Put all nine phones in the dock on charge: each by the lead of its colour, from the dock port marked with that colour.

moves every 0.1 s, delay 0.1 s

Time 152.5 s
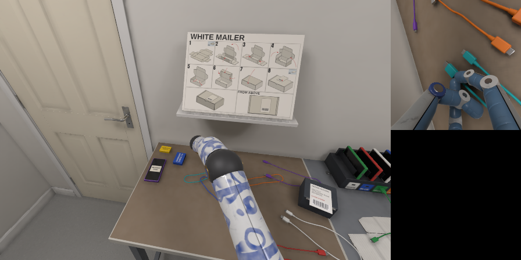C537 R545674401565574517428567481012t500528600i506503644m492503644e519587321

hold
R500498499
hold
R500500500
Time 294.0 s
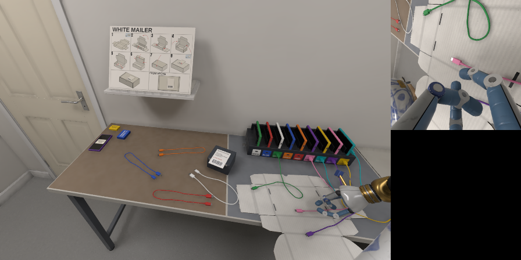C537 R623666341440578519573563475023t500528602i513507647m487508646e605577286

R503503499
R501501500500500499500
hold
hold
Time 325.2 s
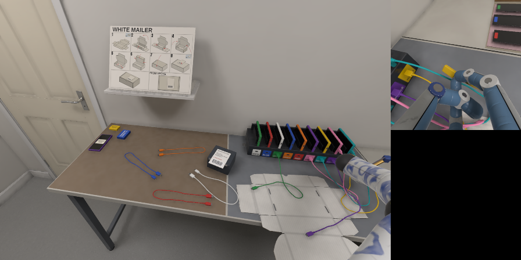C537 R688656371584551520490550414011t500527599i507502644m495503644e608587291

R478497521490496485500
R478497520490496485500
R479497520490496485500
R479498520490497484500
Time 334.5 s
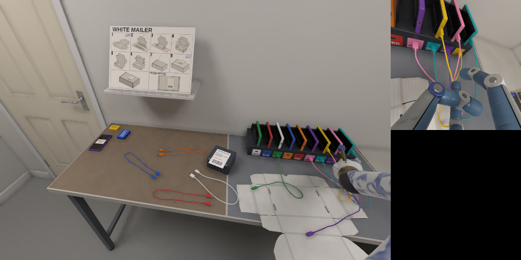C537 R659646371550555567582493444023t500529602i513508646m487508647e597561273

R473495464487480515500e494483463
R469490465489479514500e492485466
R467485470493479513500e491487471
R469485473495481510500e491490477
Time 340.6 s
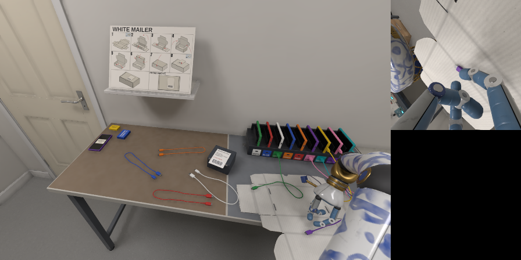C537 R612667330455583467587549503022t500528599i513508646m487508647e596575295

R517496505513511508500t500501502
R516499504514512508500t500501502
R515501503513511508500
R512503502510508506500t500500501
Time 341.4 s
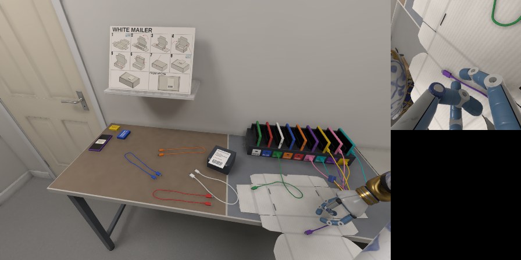C537 R621668333438579500579562499023t500528602i513508646m487508647e607579284

hold
R500499499t500500501
R500497498500498500500t500500501
R500495496500495500500
R501496494501491500500
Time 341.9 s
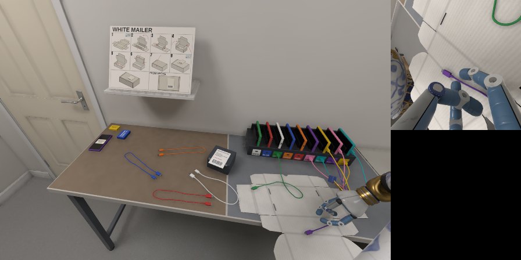C537 R621667332439579499579561501023t500528603i513508646m487508647e607579284

R502498491501487500500
R502503490500486500500
R501506491499487500500t500500499
R501508493500490500500
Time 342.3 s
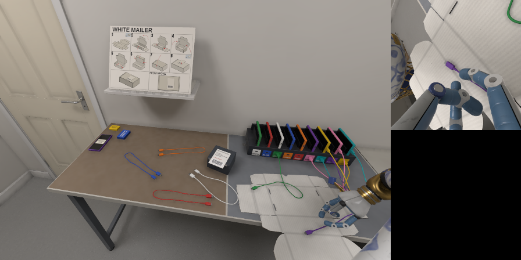C537 R622667329440579489577561515023t500528602i513508646m487508647e607581286

R501507495500494500500t500500501
R500504498t500500501
hold
R500500500
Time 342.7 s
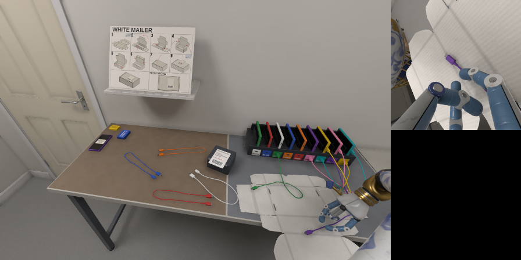C537 R622670327441579484576561521023t500529603i513508646m487508647e608582287

hold
R499500499t500500499
R493502498500500498500
R487505497501499496500
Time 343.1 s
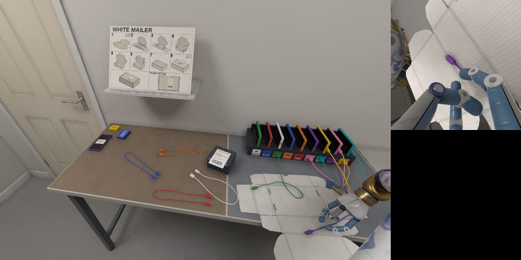C537 R621670326441579484576561521023t500528602i513508646m487508647e607581286

R484510496501499496500
R484513495501500496500
R490513497501500497500t500500501
R495509499
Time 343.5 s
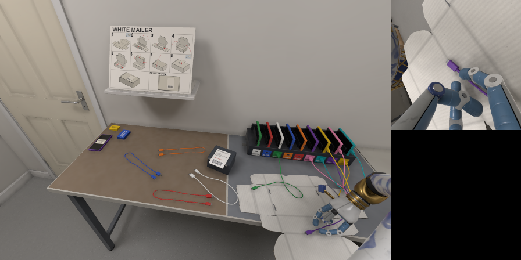C537 R615675325446583485580556522023t500528602i513508646m487508647e604576285

R496506499
R494504498t500500499
R495503498
R498503500
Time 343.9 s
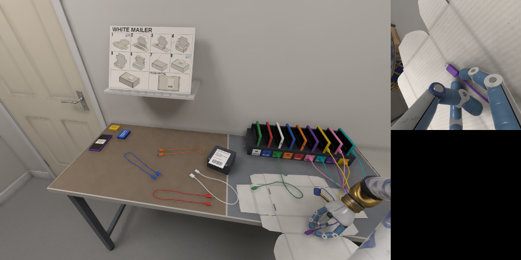C537 R613677324446583485580556523023t500528602i513508646m487508647e604576286

hold
Rt500500501i501501501
Ri502502502m499502501
Ri503502502m499503501
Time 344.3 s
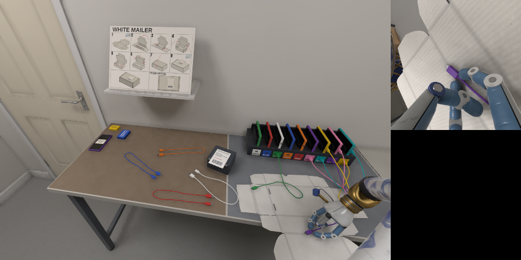C537 R613678324446583485580556523022t500528602i512507646m487507646e604576286

Rt500500498i494497499m507498499
Ri490495495m511496495
hold
hold
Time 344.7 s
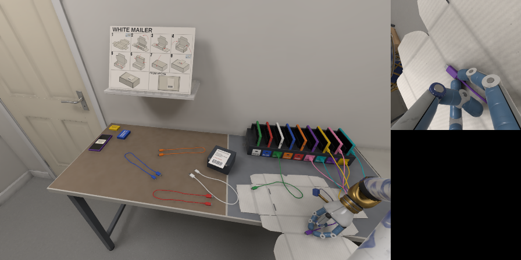C537 R613678324446583485580556523014t500528601i507504644m493504644e604576286

Rt500500501i494498497
Rm505500498
hold
Rt500499498
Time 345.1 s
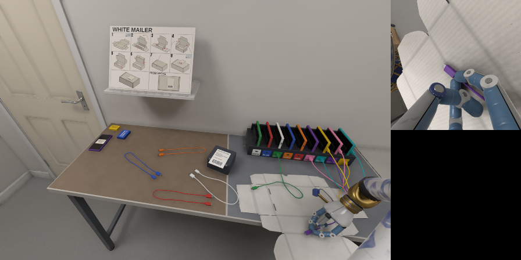C537 R613678324446583485580556523013t500528602i507503644m493503644e604576286

hold
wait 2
R500497500
R500494500
R500490500t500500501
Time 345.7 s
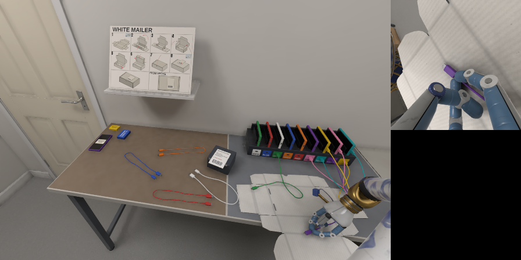C537 R613677324446583485580556523012t500527599i507503644m493503644e604575285

R500487500t500501502
R500488500
R500492500
R500496500
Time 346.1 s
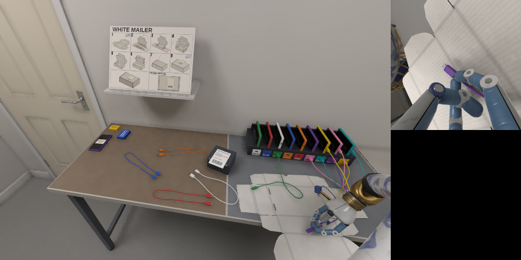C537 R613673324446583485580556523013t500528601i507503644m493503644e602573285

hold
hold
R500497500
R500492500
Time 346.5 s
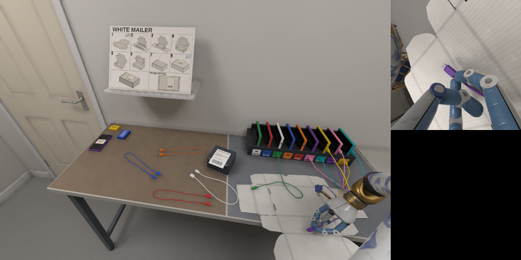C537 R613671324446583485580556523013t500529601i507503644m493503644e602572284

R500484500
R500478501501501500500
R502477505503504497500
R505481509506507495500
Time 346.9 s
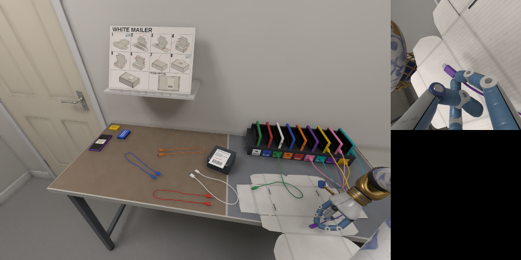C537 R614663326448585489582553521013t500528601i507503644m493503644e599568282

R507486514508509493500
R508490517510511492500
R508493519511512491500e491485486
R509493518511513490500
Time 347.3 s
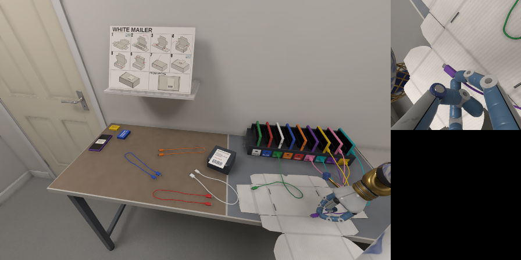C537 R617659333457590507590541515013t500529601i507503644m493503644e595561277

R509495518511513490500
R508496519511512491500
R509497519511513491500
R509497518511513490500
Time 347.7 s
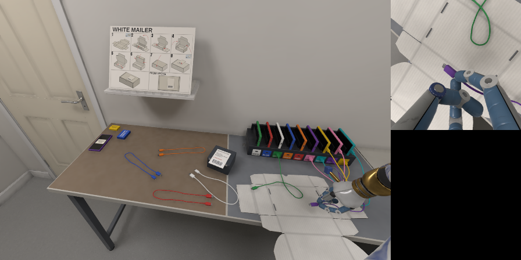C537 R621658342473592528596527503013t500529601i507503644m493503644e591556273

R508497518511512490500
R508497519512512490500
R508497519512513490500
R508497519511513490500
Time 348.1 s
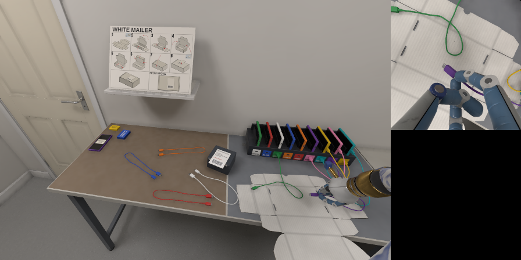C537 R626656351496587548598512486013t500528601i507503644m493503644e587553271

R507498519511512490500
R508498520511512490500
R508498519511513490500
R508499519511513490500
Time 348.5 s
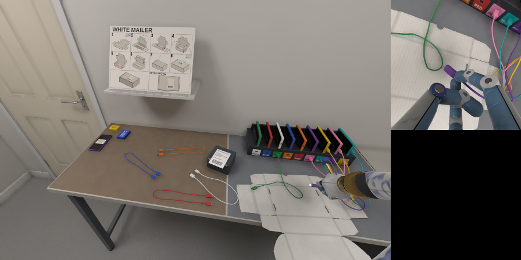C537 R629655359515579559596503471013t500529601i507503644m493503644e587552270

R508499519511512490500
R508499520511512490500
R508498520512512490500
R507498520512512490500e523521505
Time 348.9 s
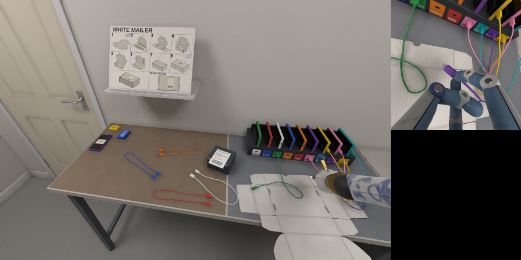C537 R634654367537565566589495454013t500529601i507503644m493503644e596558267

R508498521512513491500
R507498522512513490500
R508499521511513490500
R508499521511512490500
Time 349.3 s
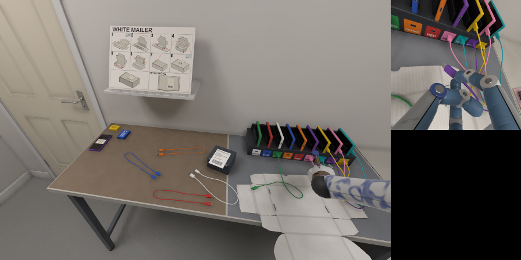C537 R638653377560546566576493436013t500529601i507503644m493503644e602567275

R508499521511512490500
R508499521512513490500
R508499521512513489500
R508500521511512490500
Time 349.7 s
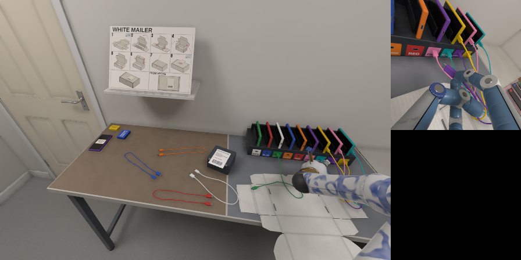C537 R642652385575528560564494423013t500529601i507503644m493503644e604579288

R508501521511512490500
R508503522511513490500
R508504522510512490500
R508505521510511491500
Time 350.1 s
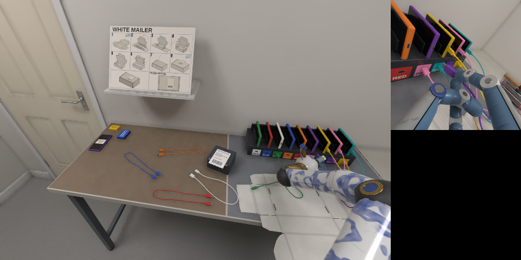C537 R646652394587508548548499413013t500528601i507503644m493503644e602594303

R507505521508508493500
R505505521504505496500
R503503517502502498500
R501502512
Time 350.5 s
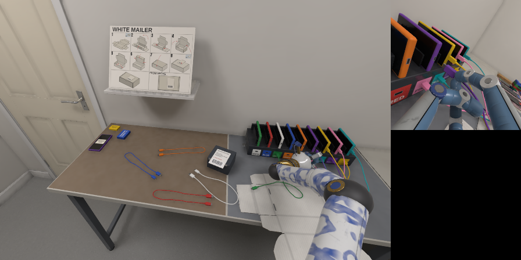C537 R648654402591498540540504409013t500529601i507503644m493503644e597605312

R501501507
hold
hold
hold
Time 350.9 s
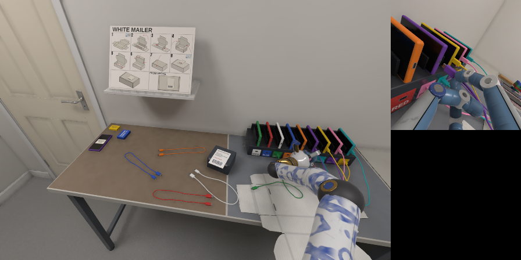C537 R648654404591498541541504409013t500529601i507503644m493503644e596607313

R503500506499500499500
R505501511499499499500
R506502509
R506502504
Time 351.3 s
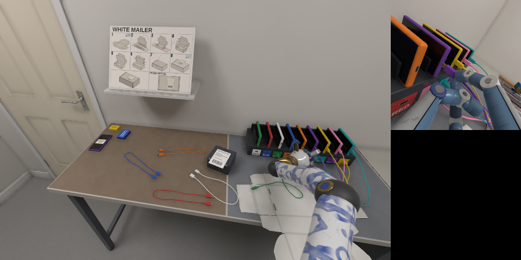C537 R651655407591498541541502409013t500529601i507503644m493503644e595609314

R505503502
R505503502
R502501501
R499499501
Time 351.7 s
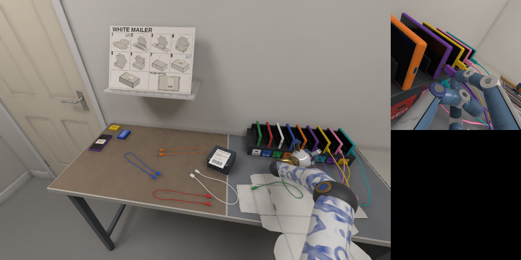C537 R652656407591498542542502409013t500529601i506503644m493504644e595611315

R498499504
R499499507
hold
R500500504t500499498
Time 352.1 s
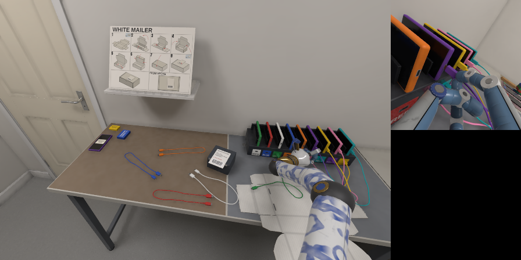C537 R652656409591498541541502409015t500528601i507505645m493507645e594612316

Rm505496497
Rt500499498
R500500502499499500500e502500498
R500500501499493500500e511494490
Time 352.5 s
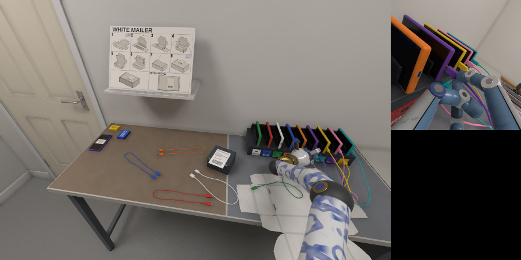C537 R652656409591498542542502409015t500527599i507505645m493507645e594612315

R501500501499486500500t500500501
R502500500499483500500
R501500500498482500500
R501500500498482501500
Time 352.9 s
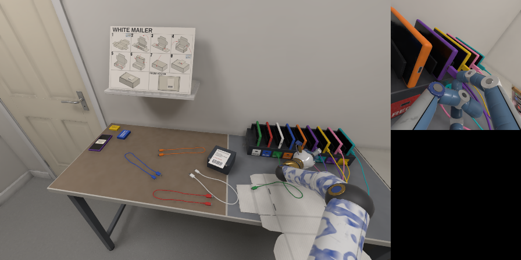C537 R652656409580499560560500420015t500527600i507505645m492506645e601605308

R502501501498483501500
R501501502499489500500
R500500504
hold
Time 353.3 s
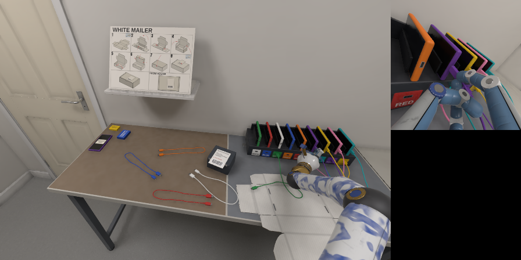C537 R652656409570500571571500430015t500527600i507505645m492506645e605602303

hold
hold
R501501506
R501501509
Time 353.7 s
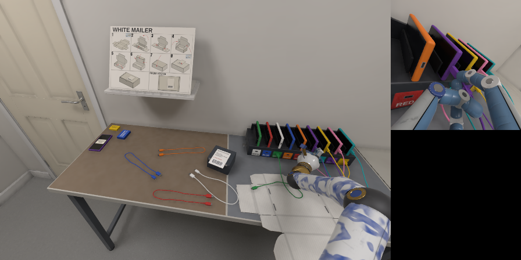C537 R652656410570500571571500430016t500527600i508506645m492507645e605602304

Rt500501501
R501500508t500501502i495496497
R501500504
R500500500t500499498
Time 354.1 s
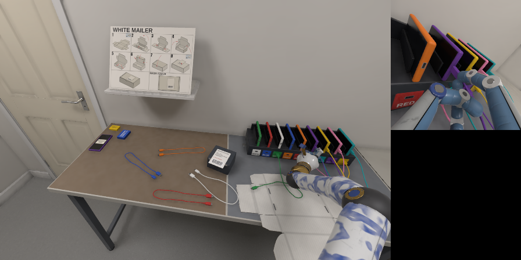C537 R651656410570500571571500430017t500528602i508507645m492508645e605602304

hold
R501500501
hold
hold
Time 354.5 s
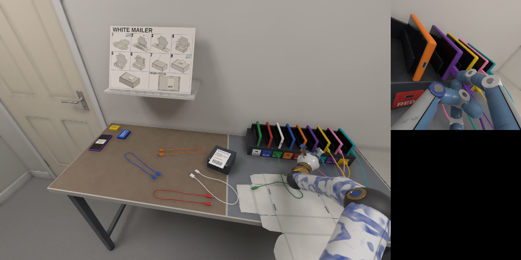C537 R651656409570500572572499430015t500527599i508505644m492506644e605602303

hold
Rt500501501i506503499m494503499
Rt500501502
Rt500501502i506504499m494504499
Ri505503501m494503501
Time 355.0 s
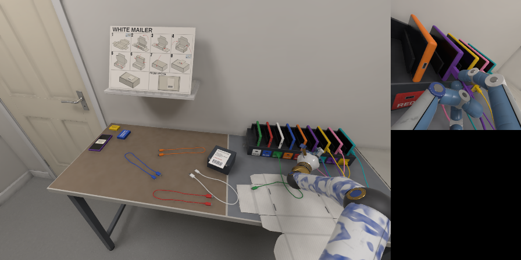C537 R651656410570500572572500430022t500528601i513508643m488508643e605602303

R500500499t500499498i502501502m498501502
Ri499499502m501499502
Ri498498502m502498502
Ri499499502
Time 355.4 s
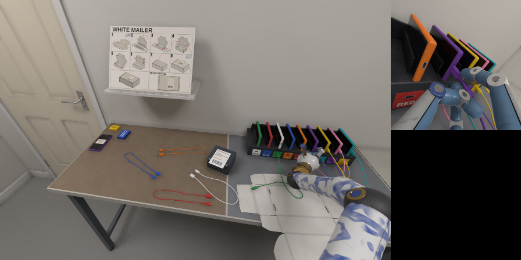C537 R651656409569500572572500431024t500527599i514508645m486509645e605602303

hold
Rt500500501
hold
Rt500501502
Rt500501502m500500501
R496500499t500501503
R492500498
R486499495t500500501
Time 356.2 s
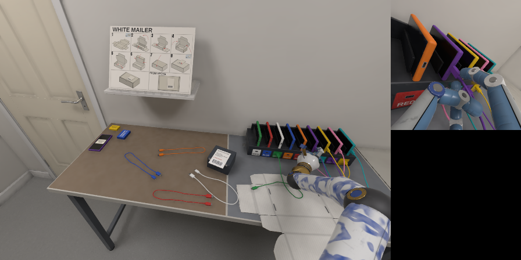C537 R650656409569500572572500431024t500528603i514508647m487508647e605602303

R481498492
R482489488
R486480486
R492476489
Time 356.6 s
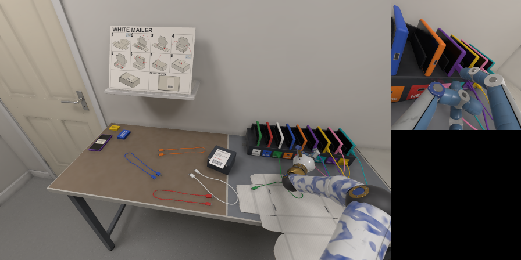C537 R643653405569500572572500431024t500528603i514508647m487508647e604595301

R496479493
R499487497
hold
hold
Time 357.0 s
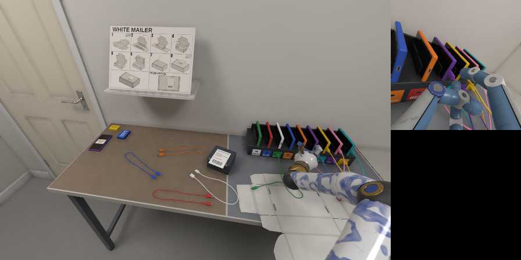C537 R642646402569500572572500431024t500528603i514508647m487508647e604589299

hold
hold
R498500501500500501500
R493502502501501504500e496498504
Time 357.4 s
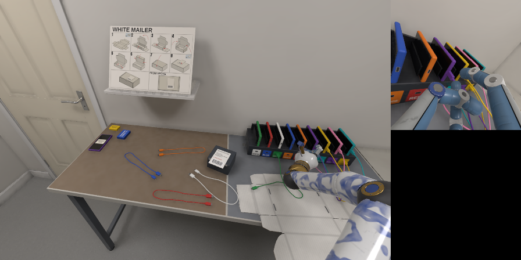C537 R642646402570500572572500430024t500528603i514508647m487508647e603589299

R486503504503502508500e490496509
R479504505505504512500e483492513
R472506505506505516500e476488516
R465506504508507519500e470485519
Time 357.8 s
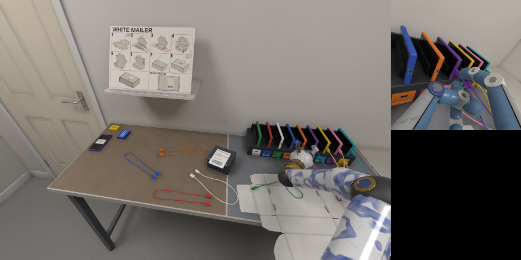C537 R635648404572506569568513428024t500528603i514508647m487508647e597586303

R457507501509510522500e463483520
R450508497510513525500e457481519
R444507492512515526500e452479517
R439505486514518526500e448478514
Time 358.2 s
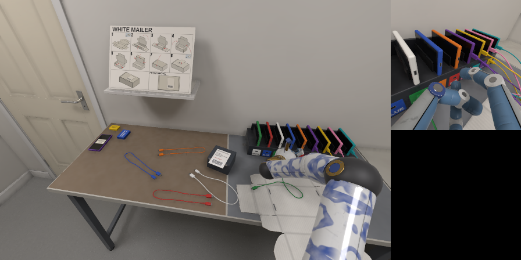C537 R613652402577524559543548424024t500528603i514508647m487508647e579578311

R435505479515521527500e445478509
R431504471516524527500e443477503
R427503463516526526500e443477497
R427502458515527524500e446479492
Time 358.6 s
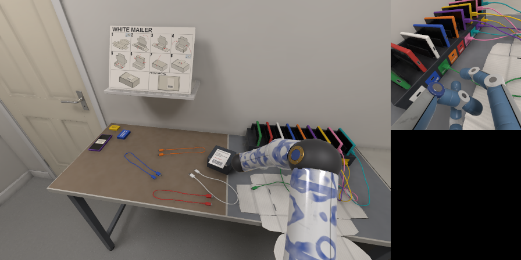C537 R584654390581543541495573432023t500528603i514508647m487508647e556568312

R427502452515528523500e450480487
R428501448515529522500e454481483
R430501445513530521500e459482480
R434501446511529519500e464485478
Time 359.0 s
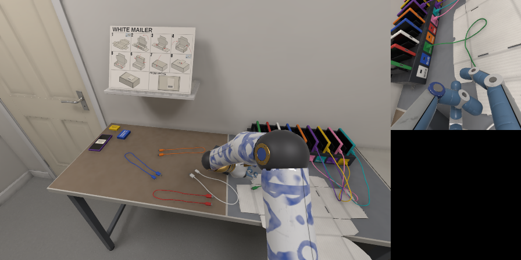C537 R558655371577559523454578457024t500528603i514508647m487508647e536560305

R440500448509527516500e471487478
R447499452507524513500e477489480
R454498456505522511500e482490482
R463499463503518509500e487493484
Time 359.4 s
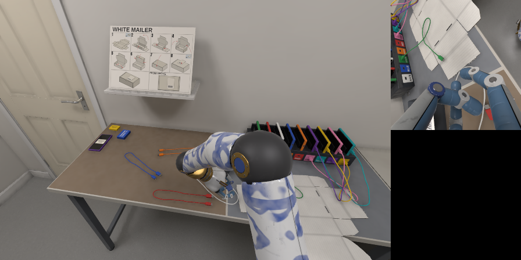C537 R533656349568573506428569489023t500528603i514508647m487508647e526554296

R472499472502514507500e491495488
R482499482501509505500e495496493
R491499491500505503500e498498497
hold
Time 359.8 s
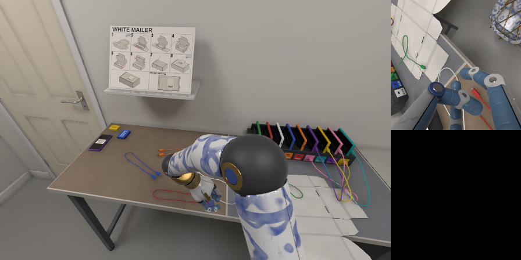C537 R522656337562579497422562505024t500528603i514508647m487508647e523553292

R500500500
hold
hold
B502502500
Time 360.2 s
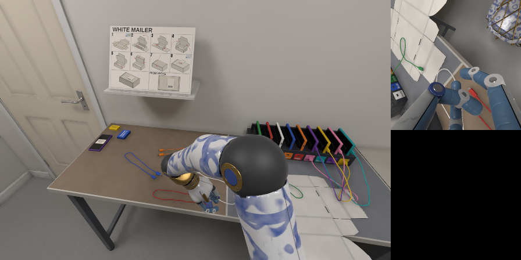C537 R522655337561579496421562505024t500528603i514508647m487508647e523553292

B509510500
B520521501
B529530501
B534536501
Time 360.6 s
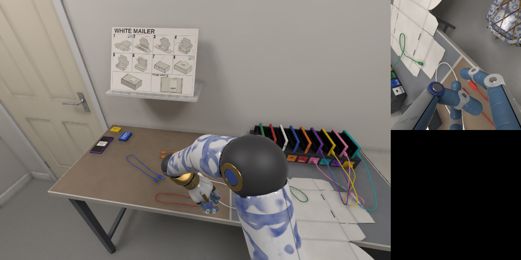C537 R522655337561579496421561505024t500528603i514508647m487508647e523553292

B535537501
B532533501
B525526501
B515515501
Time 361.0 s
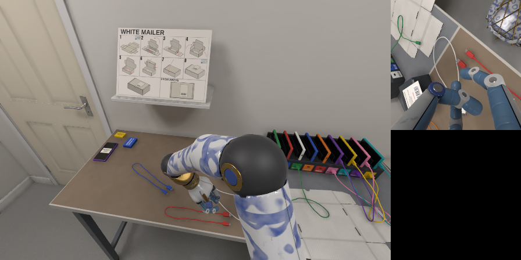C537 R522656337562579496421562505024t500528603i514508647m487508647e523553291

hold
hold
hold
hold
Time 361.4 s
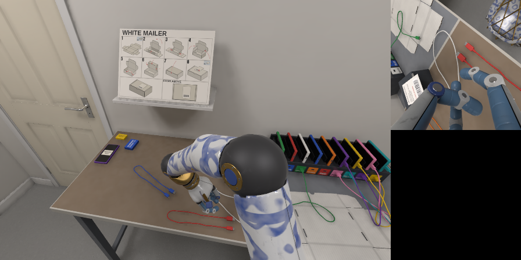C537 R522655337561579496421562505023t500528603i514508647m487508647e523553292

hold
hold
R500505500
R500512501
